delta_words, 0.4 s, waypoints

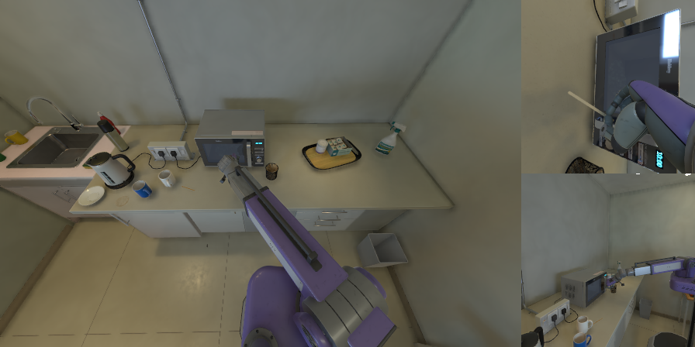R -121 754 645, 51 81 29, -62 11 78, 0, tips 17 39 104, 20 51 102, 7 33 74, -8 30 67, -17 31 60. Base. Camera 879, 0 78 62, 100 0 0

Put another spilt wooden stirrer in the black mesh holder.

R right 104 up 37 away 8 tipaway 13 ccw 1 tipright 12t500505497i500498498m500500500r500500499l501499502 B500500500
